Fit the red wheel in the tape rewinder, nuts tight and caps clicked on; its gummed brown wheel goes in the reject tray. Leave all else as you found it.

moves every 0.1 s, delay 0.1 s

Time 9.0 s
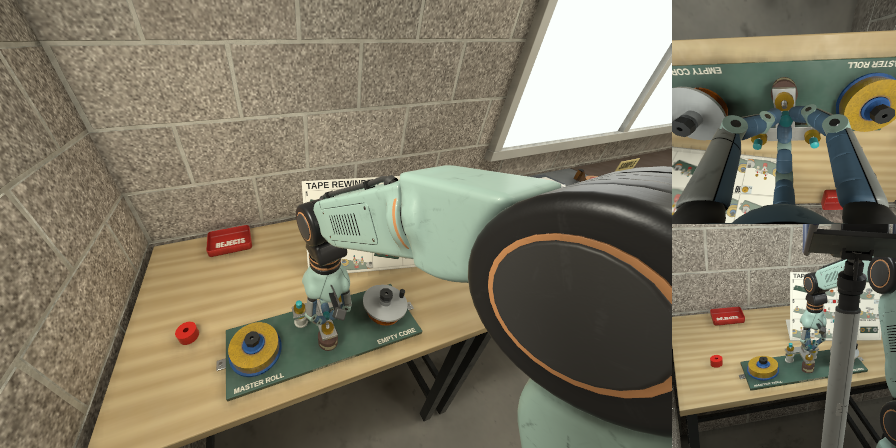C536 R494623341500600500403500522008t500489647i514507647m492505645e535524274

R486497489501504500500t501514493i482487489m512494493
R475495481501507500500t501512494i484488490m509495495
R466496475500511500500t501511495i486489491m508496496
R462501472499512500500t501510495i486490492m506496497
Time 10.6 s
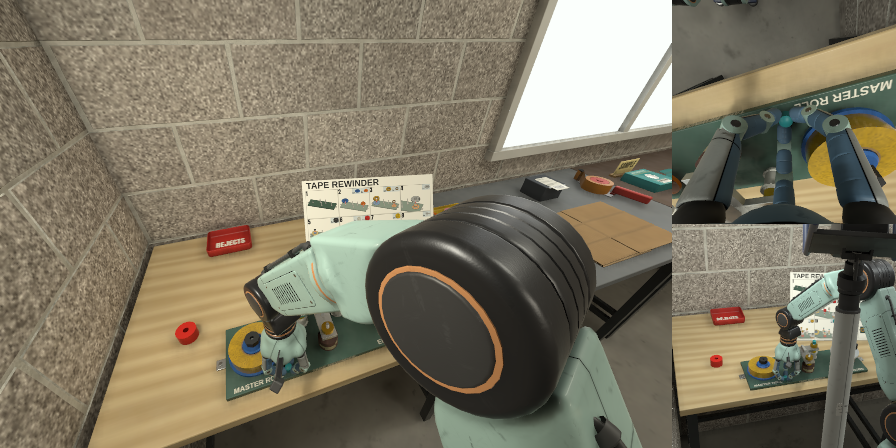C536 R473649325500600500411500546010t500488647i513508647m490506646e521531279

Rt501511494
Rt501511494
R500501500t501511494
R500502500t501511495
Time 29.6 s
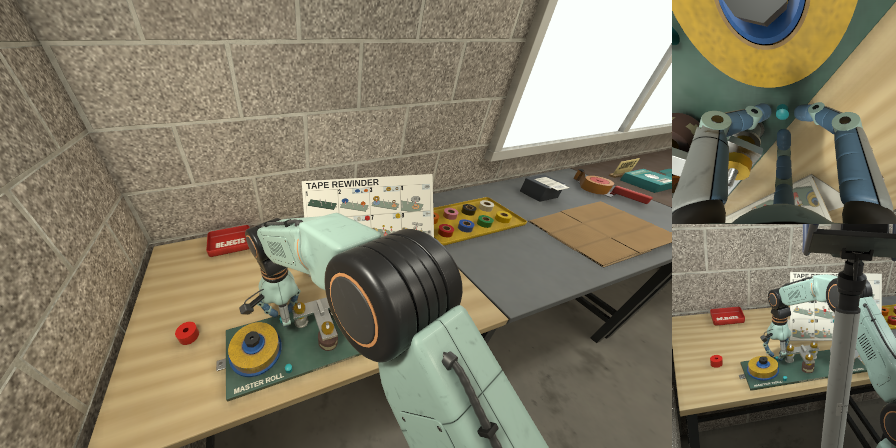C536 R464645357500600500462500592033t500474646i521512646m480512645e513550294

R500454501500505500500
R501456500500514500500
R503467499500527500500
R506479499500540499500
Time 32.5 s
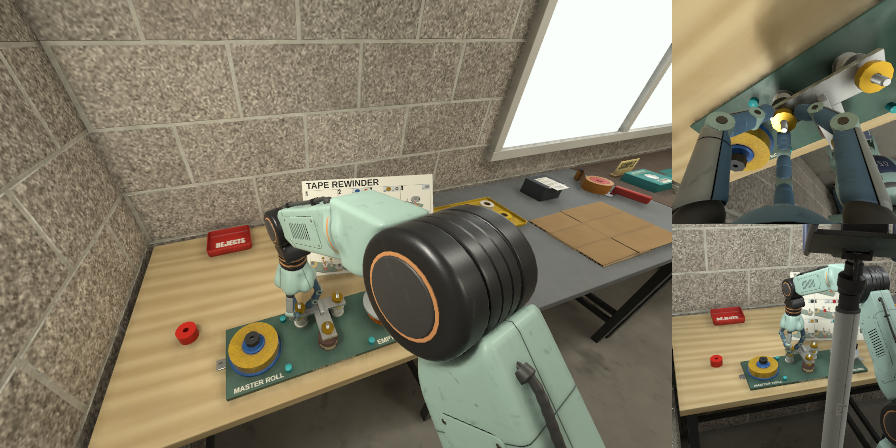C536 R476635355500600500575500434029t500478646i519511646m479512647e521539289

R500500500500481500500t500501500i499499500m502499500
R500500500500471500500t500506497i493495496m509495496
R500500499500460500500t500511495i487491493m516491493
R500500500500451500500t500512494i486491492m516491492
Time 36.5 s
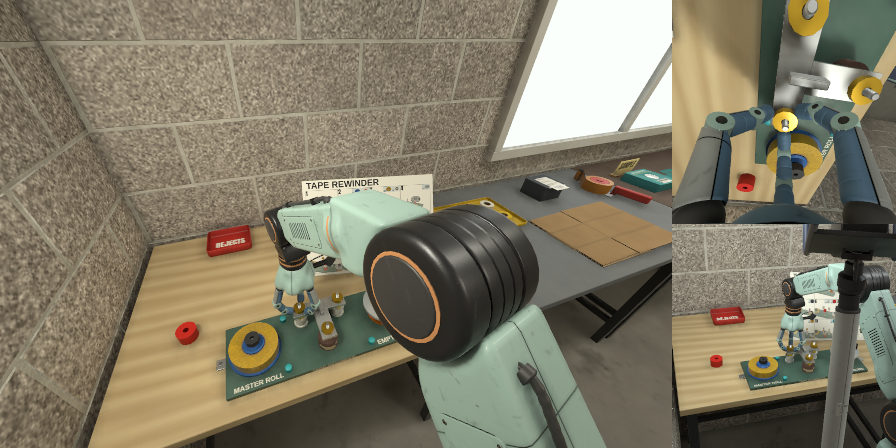C536 R476634355500600500488500401029t500478646i520511646m479512646e521539289

R500500500500553500500
R500500500500554499500
R500500500500554499500
R499500500500554500500
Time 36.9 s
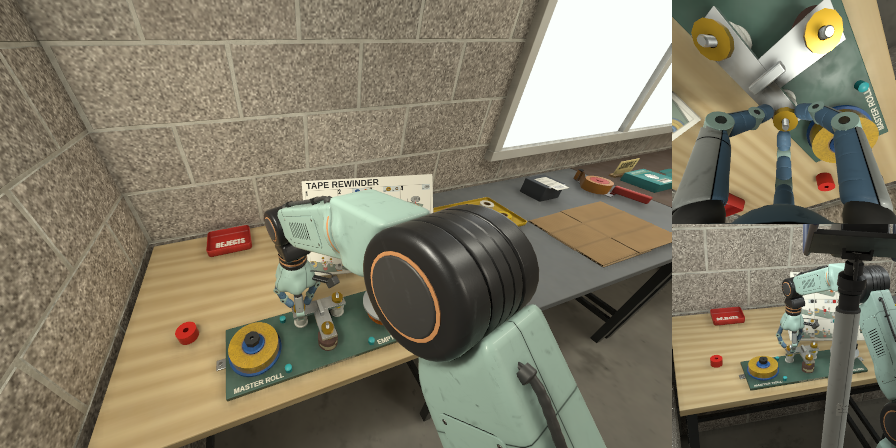C536 R476634355500600500419500441030t500478646i520511646m479512646e522539289

R500500500501554500500i498501499
R500500500500554500500
R500500500500554500500
R500500501500554499500
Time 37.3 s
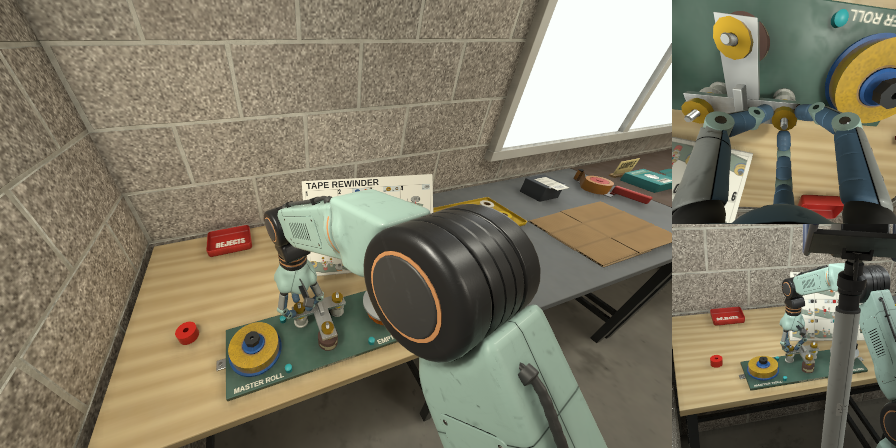C535 R476634355500600500402500519030t500477646i519512646m479512646e522539289

R500500500500553499500i499499500
R500500500500553500500
R500500500501554500500i500499500
R500500500501554500500
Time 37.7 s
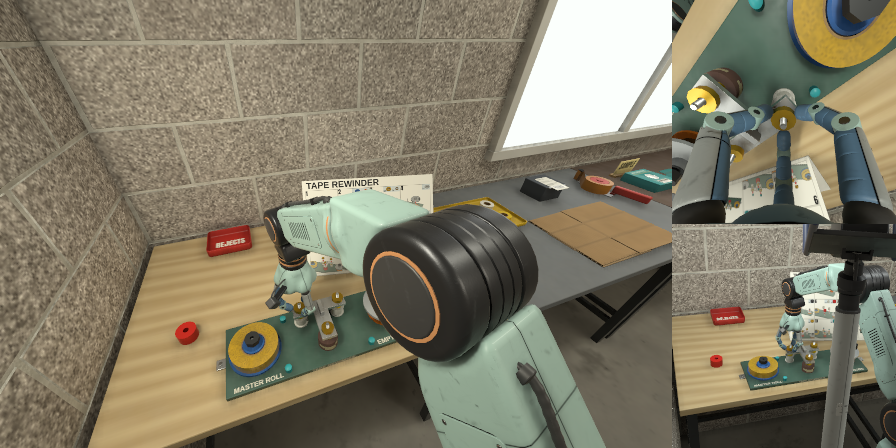C536 R476634355500600500446500584030t500477646i519511646m479512646e521539289

R500500500500554500500
R500500500500554500500t500501499
R500500500500554500500
R500500500500554500500
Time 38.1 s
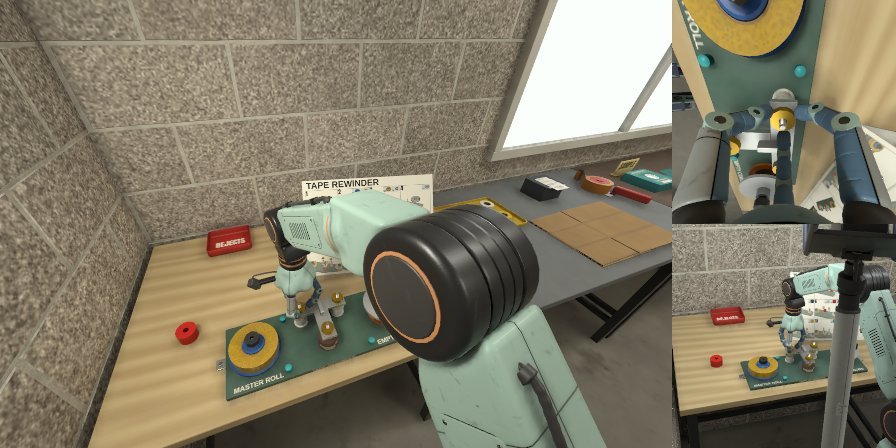C536 R476634355500600500526500597030t500477646i519511646m479512646e522539289

R500500501500554500500
R500500500500554500500
R500500500501553499500
R500500500501553499500
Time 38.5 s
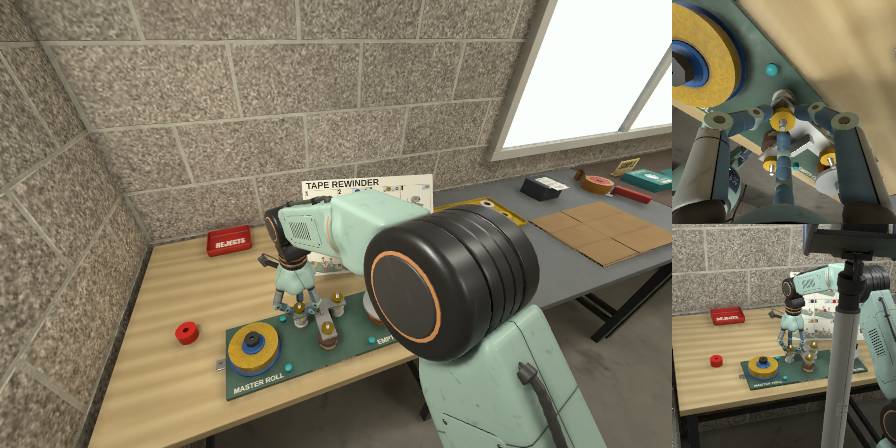C536 R476634355500600500592500538030t500477645i519511646m479512646e522539289

R500500500500554500500
R500500500500554500500
R500500500500552500500i501501500
R500500500500544500500t500498501i502501500
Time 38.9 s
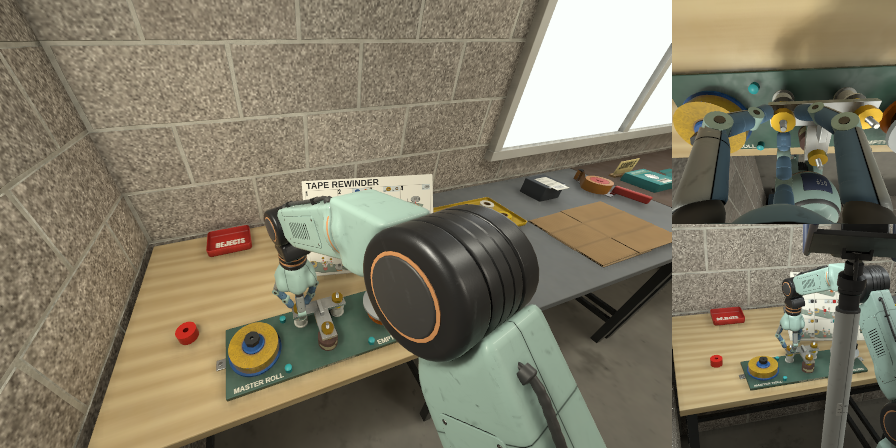C536 R476634355500600500591500459030t500478645i519511646m479512646e522539289

R500500500500535500500
R500500500500519500500i501501501
R500500500500506499500
Ri501500501m499501501
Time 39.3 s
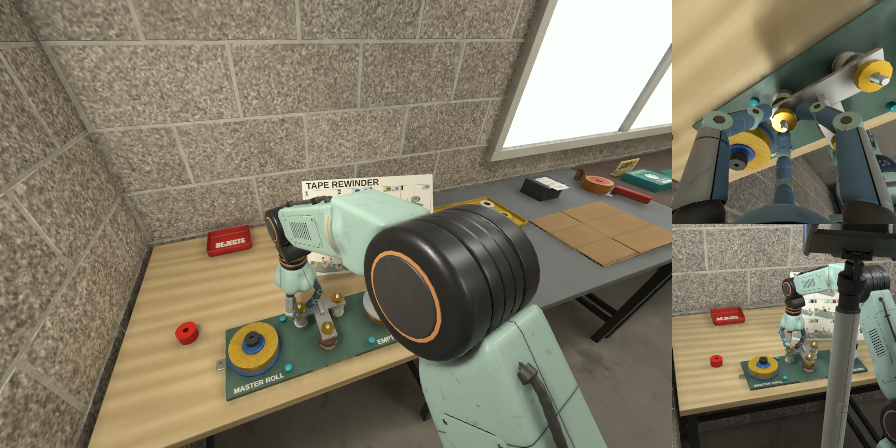C536 R476634355500600500573500432032t500476646i521512646m479512646e522539289

Rt500499500
Rt500504501i496497500m503498501
Rm504498500
R500500500500498500500t500504500i495498500m505497500
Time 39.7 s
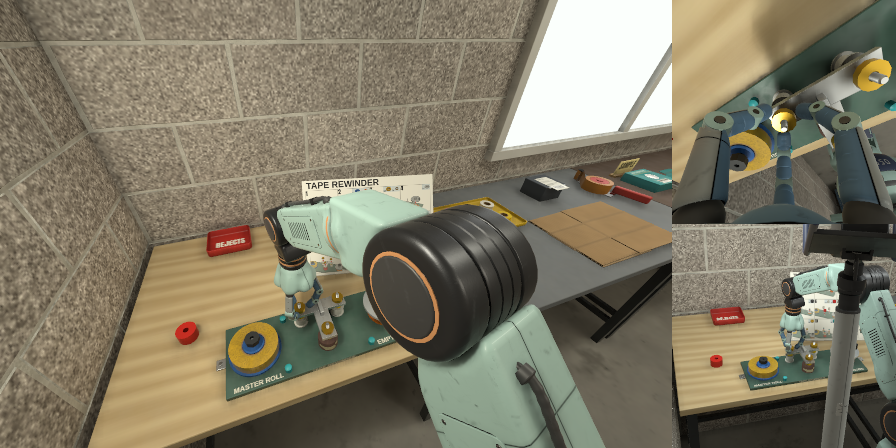C536 R476634355500600500573499432028t500478647i519511647m480512647e521539289

R500500500500495500500t500506500i495498500m501500500
R500500500500490501500t500502499i498499499m503499499
R500500500500481501500t500508497i491494495m511494495
R500501500500471500500t500512494i485490491m518490491
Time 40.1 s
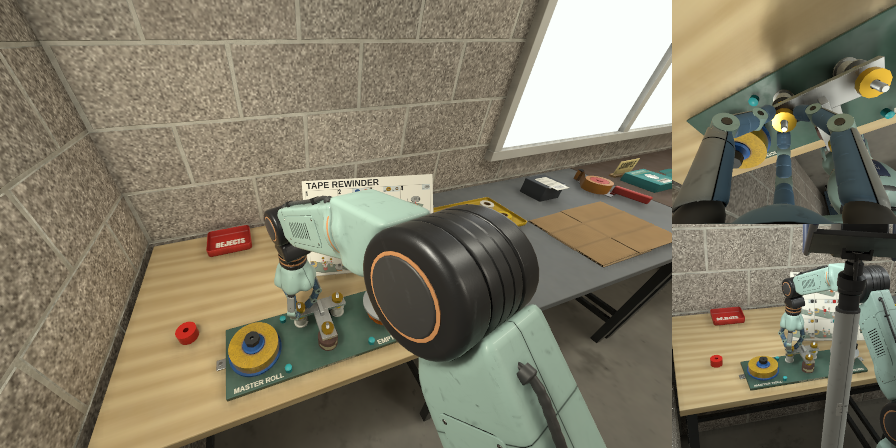C536 R476634355500600500581500441026t500480647i517511647m480511647e522539289

R500500500500459500500m518491491
R500500500500450500500
R500500500500448500500t500513494i485490492m518491491
R501500500500447500500t500514493i483489490m520490489
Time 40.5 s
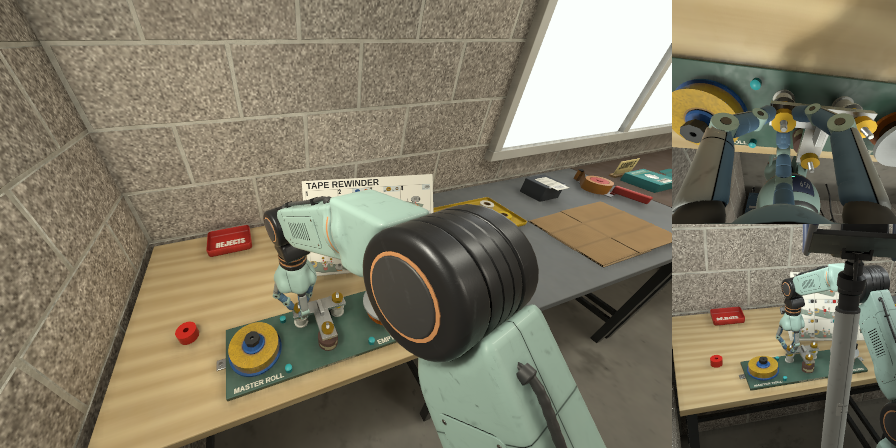C536 R476634355500600500599500512023t500481647i516510646m481510647e521539289

R501500500500446500500t500516492i481488489m522489488
R501499500500447500500t500517491i480488488m523489487
R501499501499446500500
R501500501499446500500
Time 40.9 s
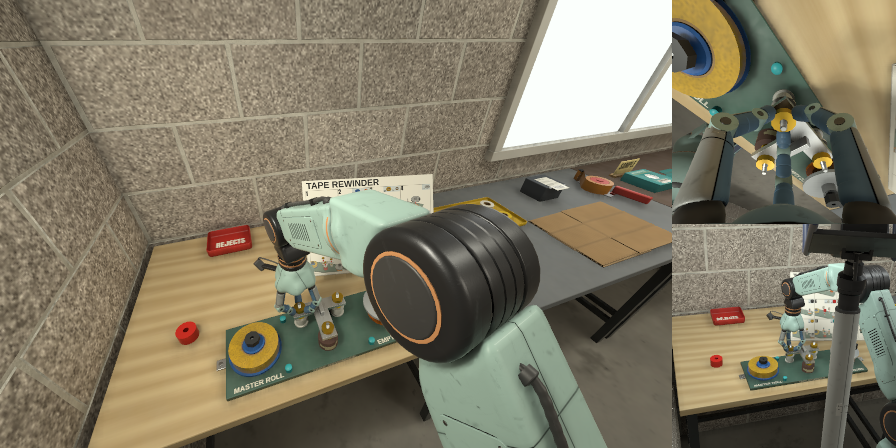C536 R476634355500600500559500580023t500481646i517509646m482510646e522539289

R501499501500447501500
R501499501500447501500
R501499501500446500500
R501499501500447500500m521489488
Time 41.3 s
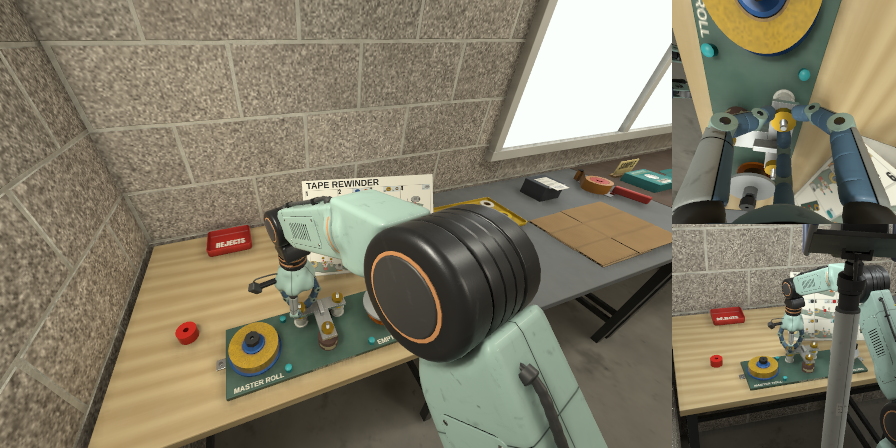C535 R476634354500600500492500600023t500480646i517509646m483510646e522539289

R501499502500447500500
R501499502500447500500
R500499502500446500500
R500499502500447500500
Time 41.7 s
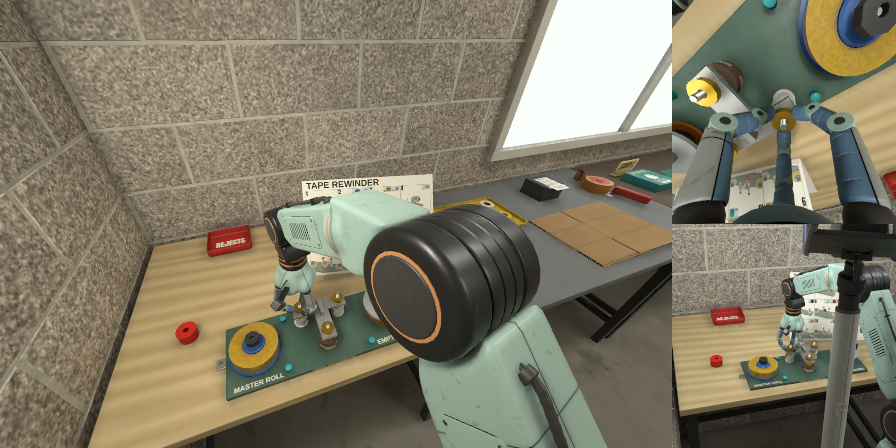C535 R476634354500600500422500563023t500480646i517508646m483510646e522539289

R500499502500446500500
R500499502500446500500
R500499502500447501500
R500499502500447501500
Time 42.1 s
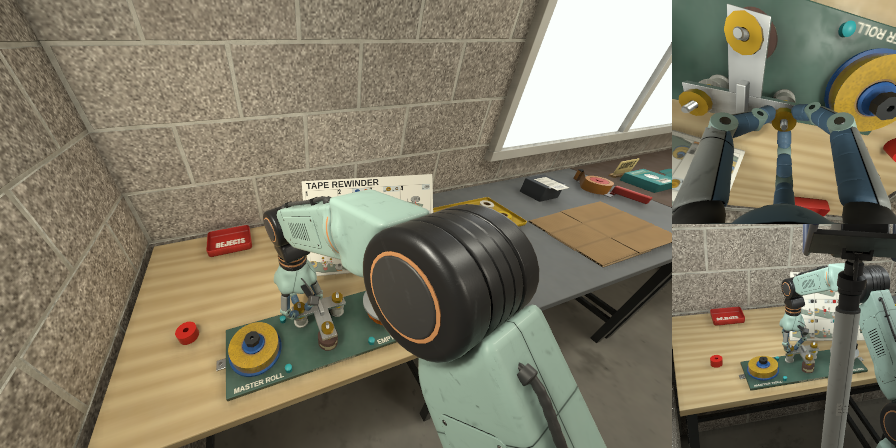C535 R476634354500600500401500487023t500481646i518508646m483510646e521539289

R500499502500446500500
R500499501500446500500i478489487m519487488
R500499501500446500500
R500499501500447500500
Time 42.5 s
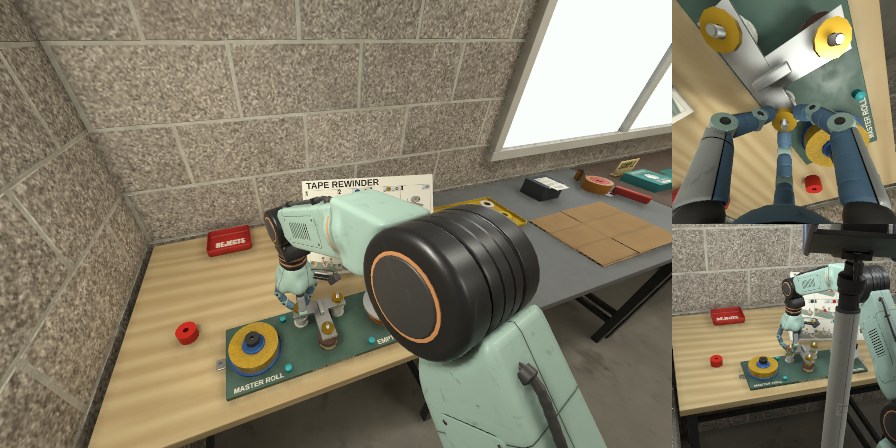C536 R477634354500600500450500413023t500481646i517509646m482510646e522539289

R499499501500447501500
R499499501500449501500
R500499501500455500500
R499499501500465500500
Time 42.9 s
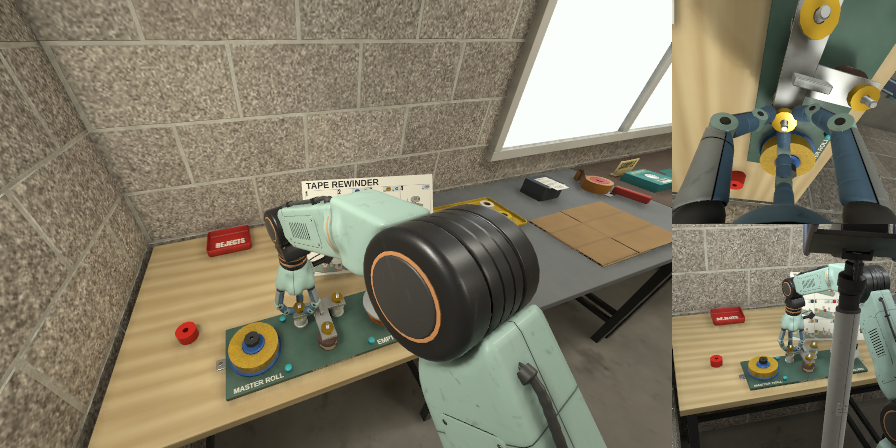C536 R476634355500600500516500401023t500481646i516510646m482510646e522539289

R499499501500481501500
hold
Rm522488488
hold
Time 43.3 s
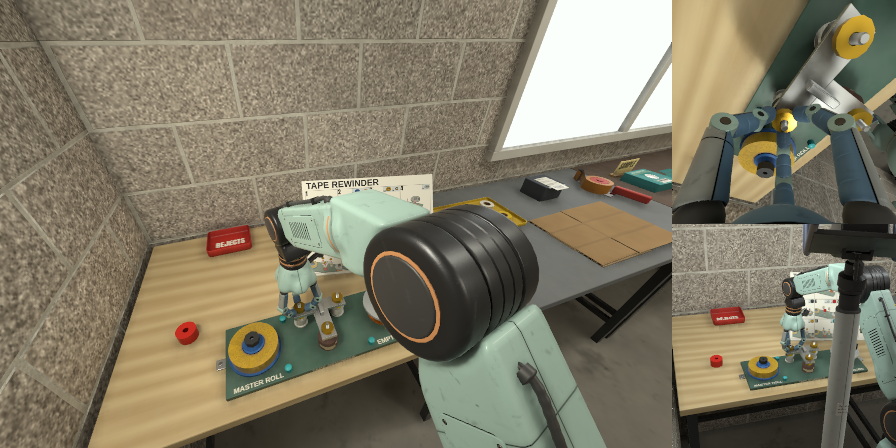C536 R476634355500600500540500408023t500482646i516510646m482510646e522539289

Rt500512494i484490491m517491491
R500499500501503500500t500504499i494496498m506496498
R500499500501507500500t500499500i501500500m499500500
R499500500500517500500t500497500i503502500m497501500
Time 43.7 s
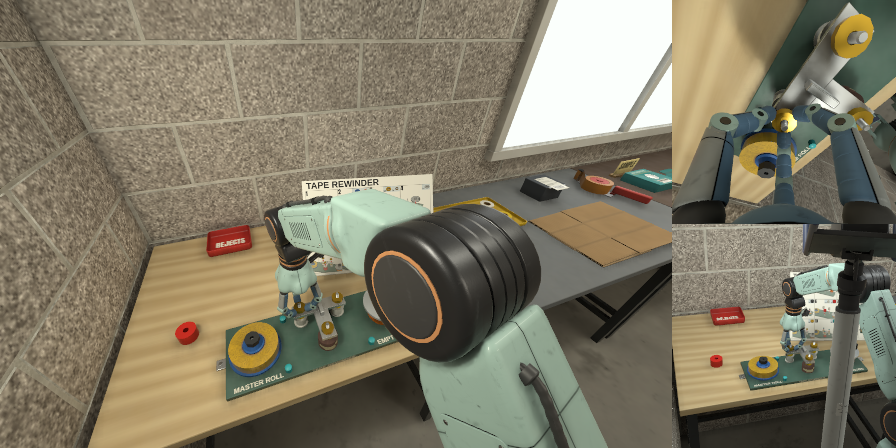C536 R477634355500600500537500407024t500481646i517510647m481511647e522539289

R499500500500529500500t500496499i503502499m497501499
R500500500500541500500
R500500500500549500500
R500500500500552499500i500501500
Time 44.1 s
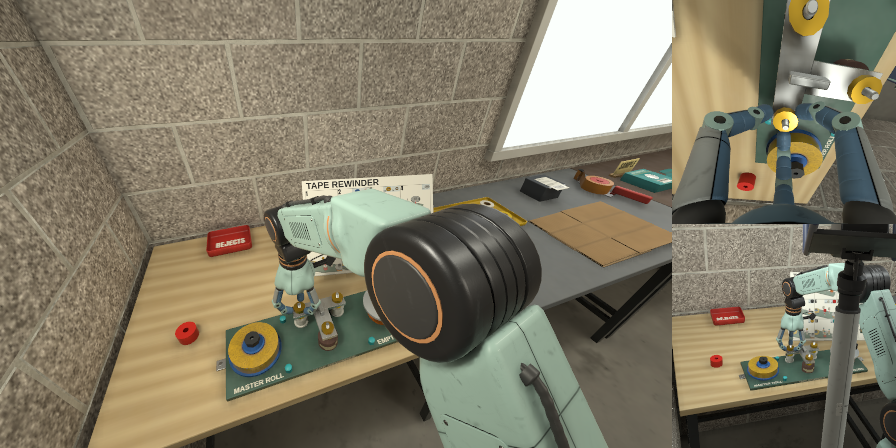C536 R476634355500600500488500401031t500477646i520512646m478512646e522538289

R500500500500554499500
R500500500500554500500
R500500500500554500500
R500500500500553500500
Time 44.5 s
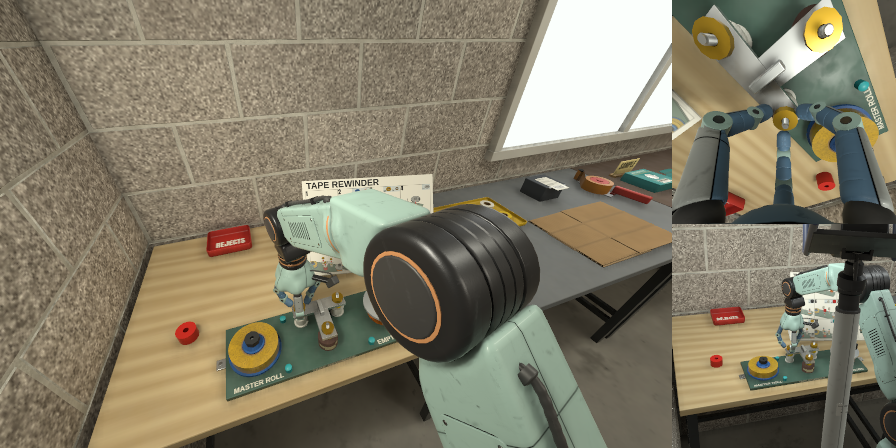C536 R476634355500600500419500441032t500476645i521513646m478512646e522539289

R500501500500553500500
R500500500500554500500t500499501i501500501
R500500500500553500500
R500500500500554500500t500499501
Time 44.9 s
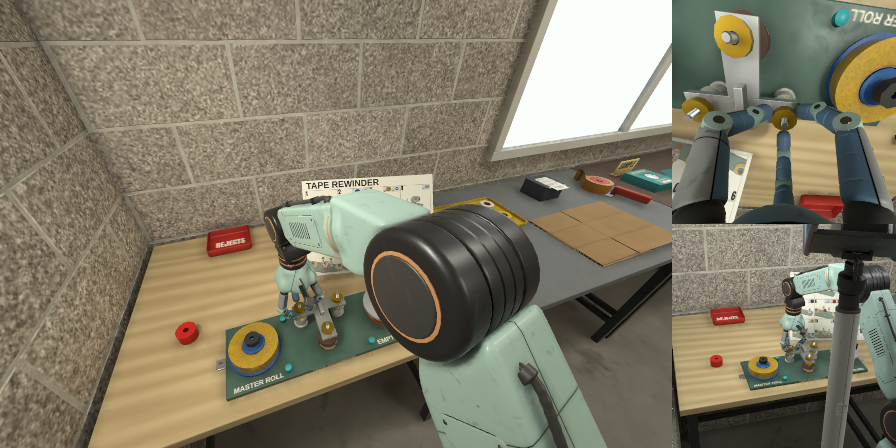C536 R476634355500600500402500519033t500476646i521513647m478512646e522539289

R500500500500554499500
R500500500500554499500t500499500
R500500500500554500500
R501500500501553500500
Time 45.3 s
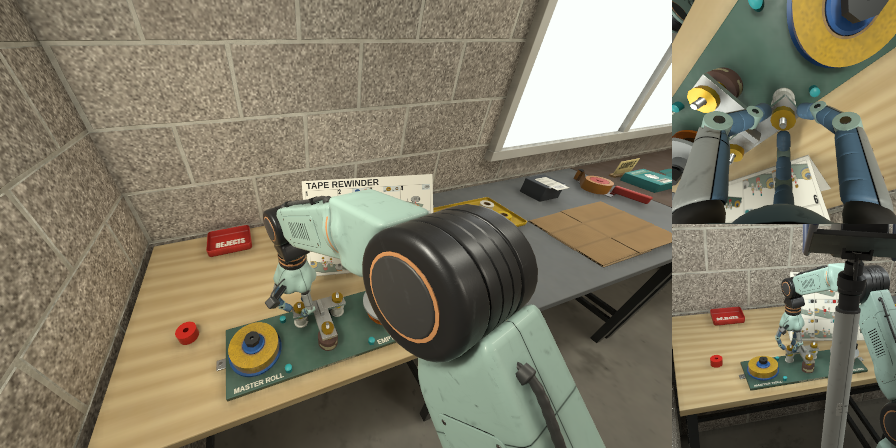C536 R476634355500600500447500585034t500475647i522513647m478512646e521539289

R501500500501553500500m500501500
R500500500500554500500
R500500500500554500500
R500500500500554500500
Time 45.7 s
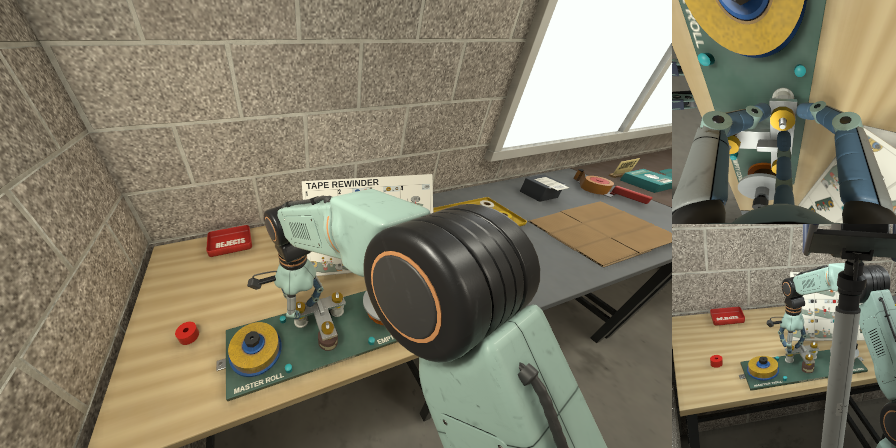C536 R477634355500600500535500594035t500474646i522513647m478513646e522539289

R500500500500554500500
R500500500500554500500
R500500500500553500500
R500500500500553499500
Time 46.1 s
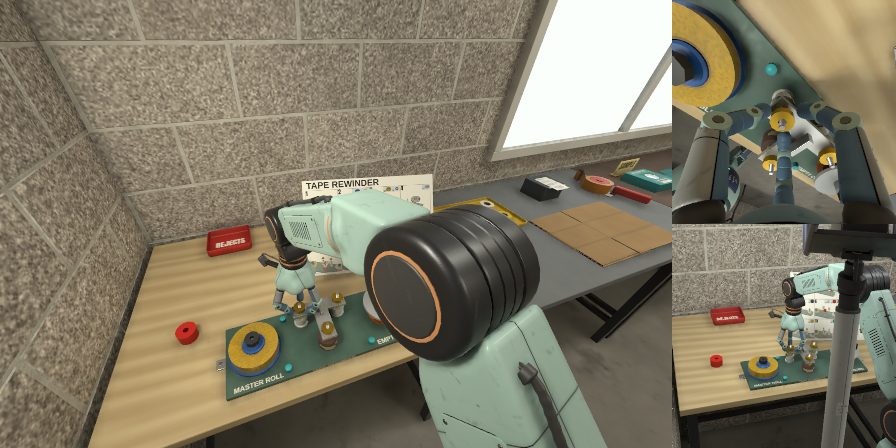C536 R477634355500600500592500538035t500474646i522513647m478513646e522539289

R500500500500554499500
R499500500501554500500
R500500500501552500500
R500500499500545500500
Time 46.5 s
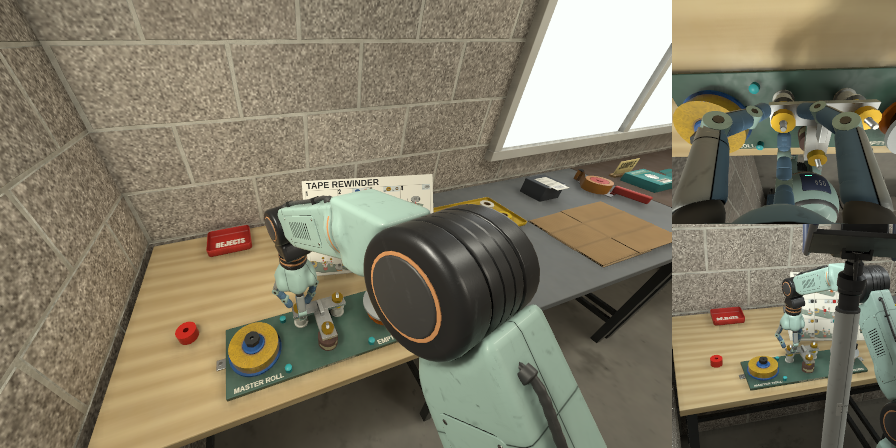C536 R476634355500600500595500469035t500474646i522513647m478513646e522539289

R500500500500534500500
R500500500500519499500
hold
R500500500500501500500
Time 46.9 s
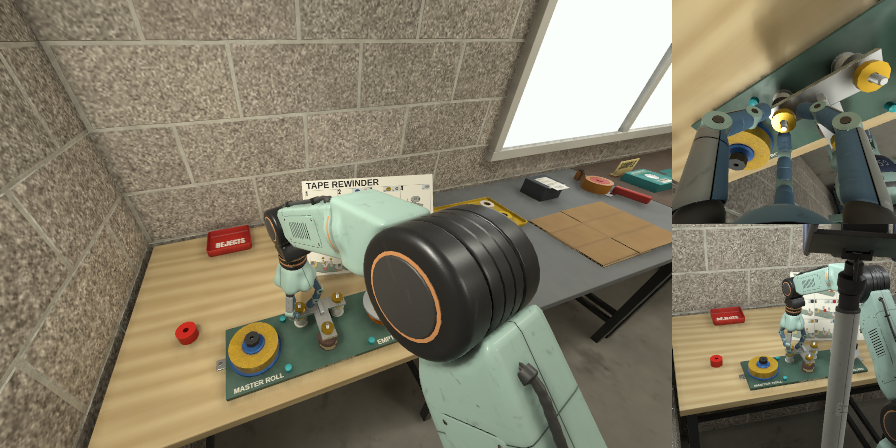C536 R476634355500600500573500432035t500474646i522513647m478513646e522539289

hold
Rt500505500i495497499m503498500
R500500500500499500500
R500500500500498500500t500505500m503498500
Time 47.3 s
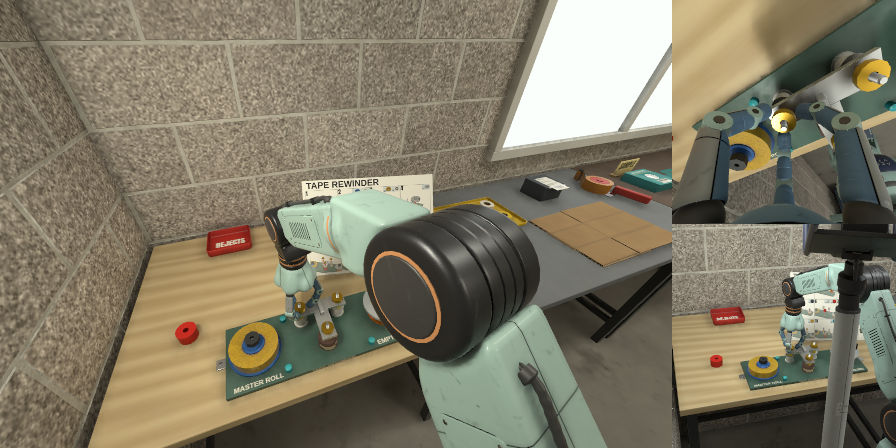C536 R476634355500600500573500432031t500477646i520512647m479512646e522539289

R500500500500495500500t500505500i496498500m499500500
R500500500500490500500t500501500i500499500m501500500
R500500500500481500500t500506497i492495496m509495496
R500500500500471500500t500512494i485491492m517491492
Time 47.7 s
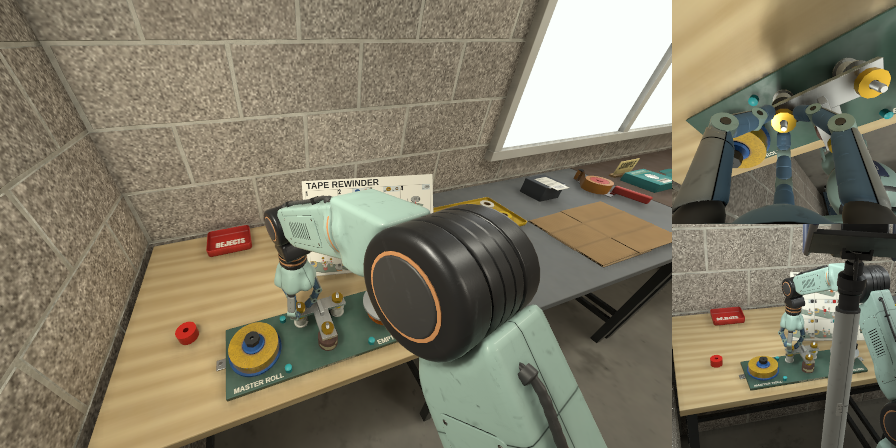C536 R476634355500600500581500441027t500480647i517511647m479512647e522539289

R500500500500459500500i486491492
R500499500500451500500
R500499500500448500500t500512494i486491492m517492492
R500499500499447500500t500514493i484490490m519491490
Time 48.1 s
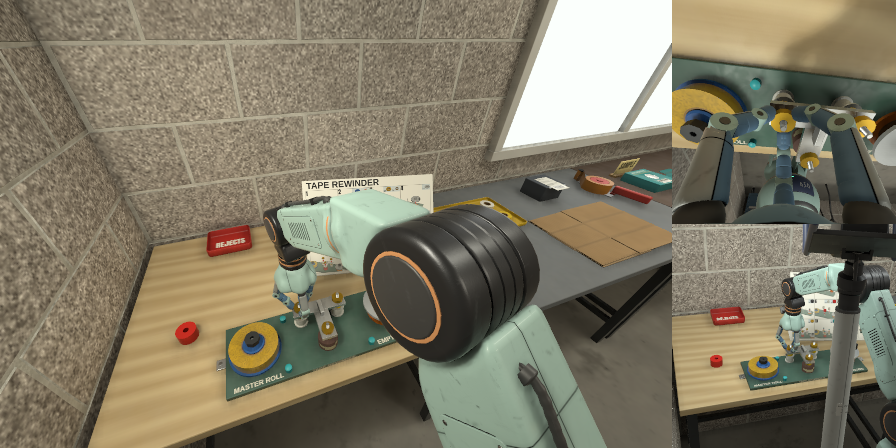C536 R476634355500600500599500512023t500481646i516509646m481510646e522539289

R501499500499446500500t500516492i482489489m520490489
R501499500500446501500i481489489m520489489
R501499500500447501500
R501499500500447500500
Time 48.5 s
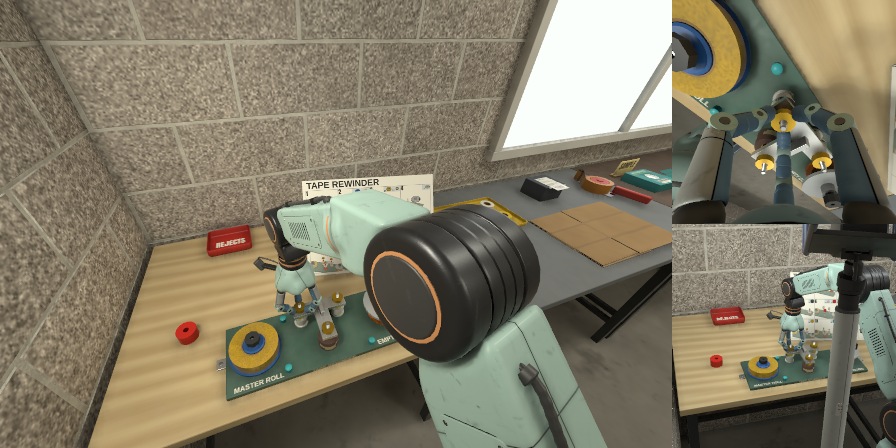C536 R476634355500600500567500574023t500481646i516509646m482510646e522539289

R501499501500447500500
R501499501500446500500
R501499501500447500500
R501499501500447500500
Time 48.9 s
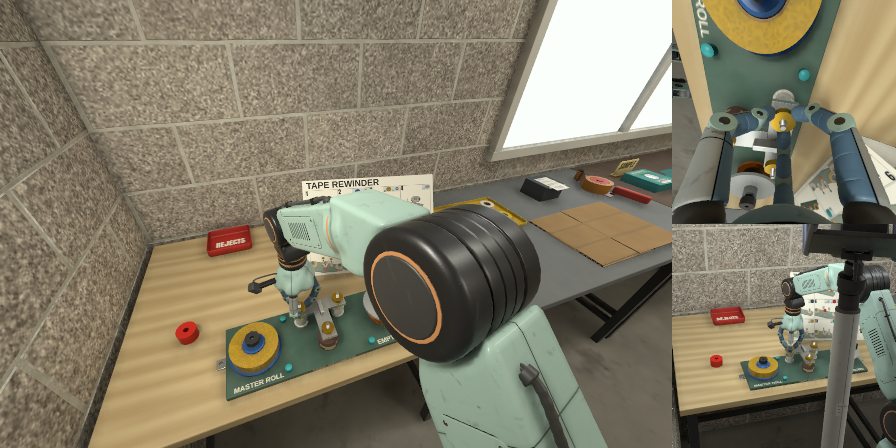C535 R476634354500600500492500600023t500480646i516509646m482510646e522538289

R501499502500446500500
R501499502500446500500
R501499502500447500500
R501499502500447500500
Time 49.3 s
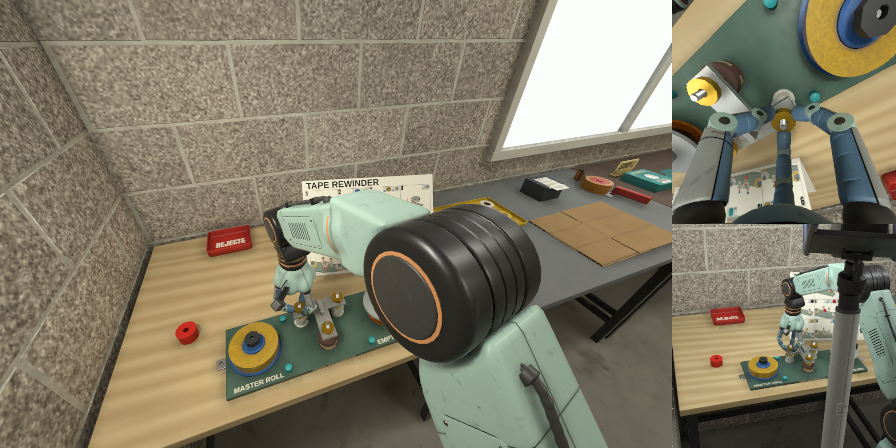C535 R476634354500600500422500563023t500480646i517509646m483510645e522538289

R501499502500447500500
R500499502500447500500
R500499502500446500500
R500499502500446500500
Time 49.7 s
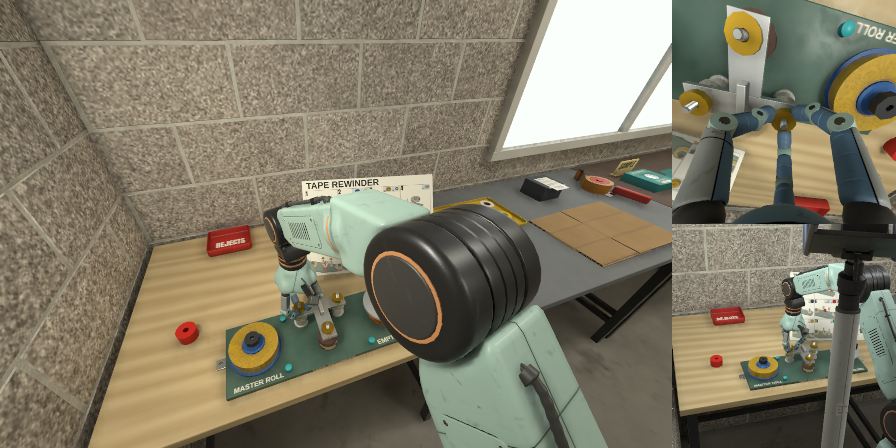C535 R476634354500600500403500477023t500481646i517509646m483510645e522538289

R500499502500446500500
R500499502500447501500i479490488m518489490
R500499502500447501500
R499499502500446500500
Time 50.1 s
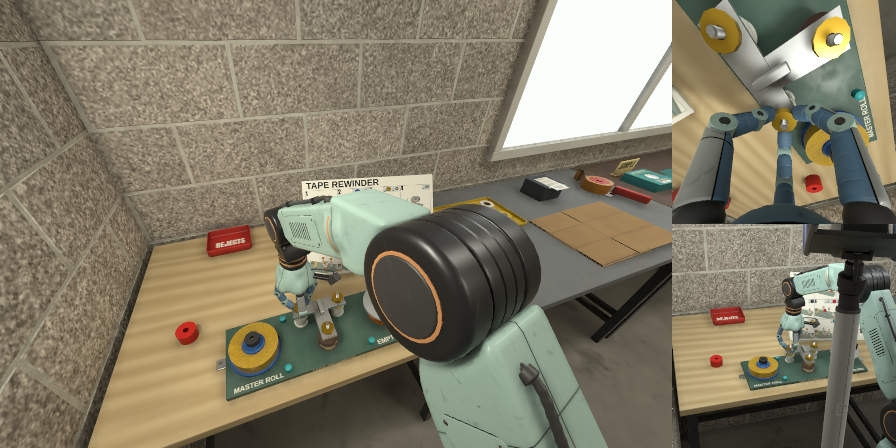C535 R477634354500600500442500419023t500481646i517509646m483511646e522538289

R499499501500447500500
R499499501500449501500
R499499501500456501500
R499499501500465500500
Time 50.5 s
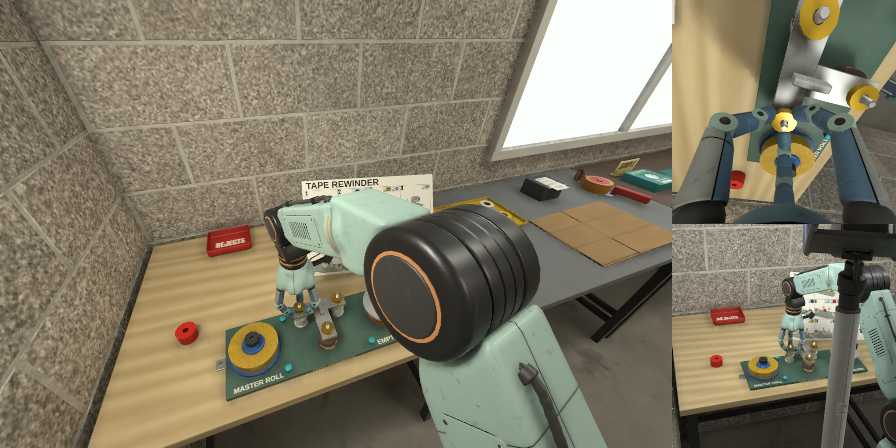C536 R477634355500600500516500401023t500481646i516510646m482511646e522539289

R499500501500480500500
hold
hold
R499499500501503500500t500511495i485491491m515491492
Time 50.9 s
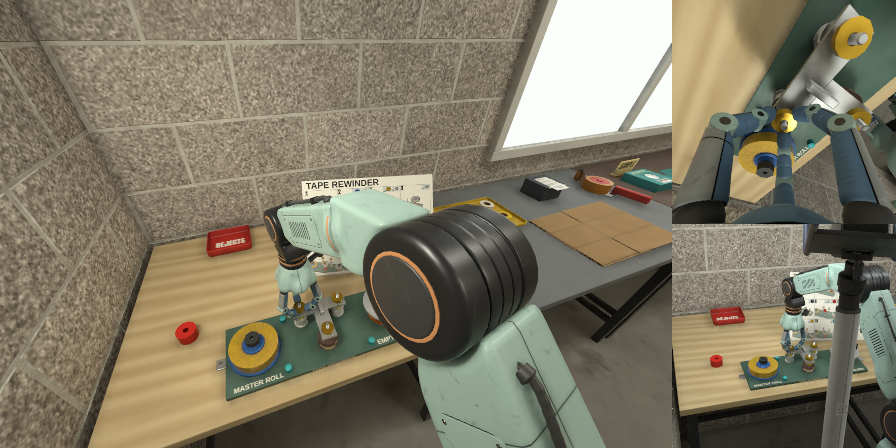C536 R476634355500600499540499408023t500481646i516510646m482511646e521539289

R499499500501507500500t500504499i495497498m505497498
R499500500500517500500t500499500i501501500m499500500
R500500500500529500500t500497500i502502500m497501500
R500500500500541500500t500497500i502502500m496501500
